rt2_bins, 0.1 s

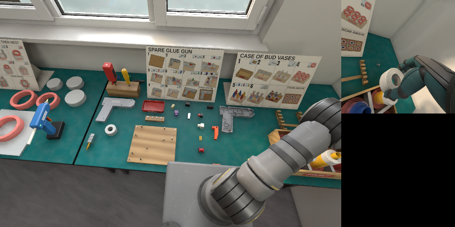R 392 -530 251, 0 0 -100, 58 -82 0, 52, tips 13 6 105, 18 70 106, 3 71 105. Base. Head 4 57. Camera 8 164 770, 54 4 -84, 7 -100 0

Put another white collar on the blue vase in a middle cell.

0 128 128 128 128 128 128 138 128 128 128 128 128 128 128 128 128 119 137 128 128 128
